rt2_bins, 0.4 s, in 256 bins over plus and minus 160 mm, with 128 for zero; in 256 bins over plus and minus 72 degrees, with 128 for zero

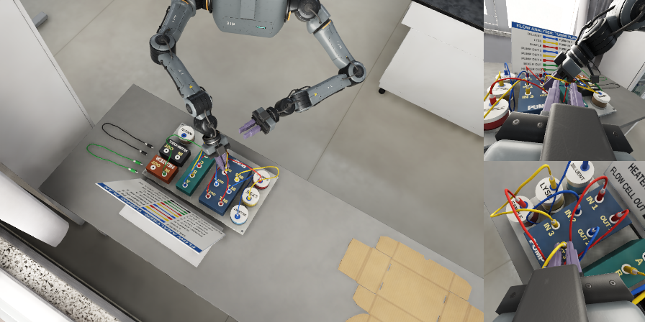R 721 -9 852, 41 40 -82, 70 -72 0, 11. L 601 53 924, 69 -72 0, -72 -69 0, 20. Base. Camera 1344 82 2249, -42 -2 -91, -13 99 4

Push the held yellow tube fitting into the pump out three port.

0 131 124 124 128 128 128 255 128 128 128 128 128 128 201 128 128 128
